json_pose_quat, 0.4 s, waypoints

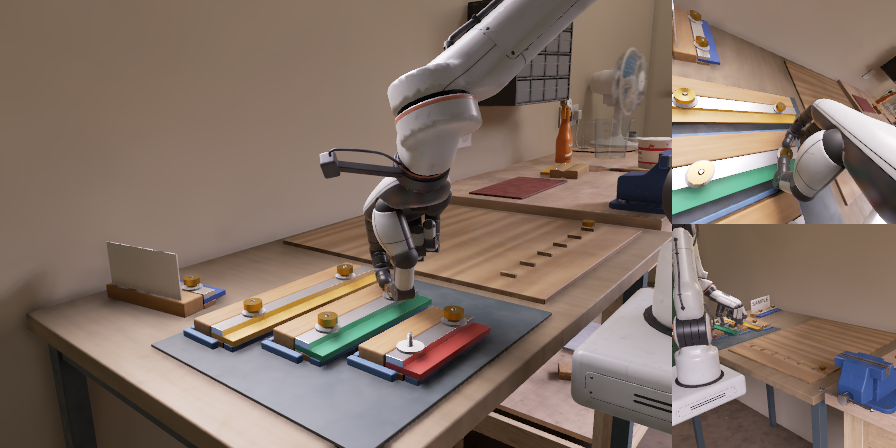R 411 275 34, -1 -1 -100, 77 -63 0, 5, tips 22 48 154, 26 84 155, 9 64 88, -14 61 79, -31 59 72. Camera -38 858 317, 67 -71 -24, -73 -68 -4
{"arm": {"position": [0.411, 0.275, 0.034], "rotation": [0.003, 0.904, 0.428, -0.006], "gripper": 0.005, "thumb": [0.022, 0.048, 0.154], "index": [0.026, 0.084, 0.155], "middle": [0.009, 0.064, 0.088], "ring": [-0.014, 0.061, 0.079], "little": [-0.031, 0.059, 0.072]}}

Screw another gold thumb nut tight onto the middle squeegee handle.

{"arm": {"position": [0.409, 0.273, 0.031], "rotation": [0.002, 0.906, 0.423, -0.006], "gripper": 0.008, "thumb": [0.022, 0.045, 0.154], "index": [0.027, 0.086, 0.156], "ring": [-0.015, 0.062, 0.079], "little": [-0.030, 0.059, 0.073]}}
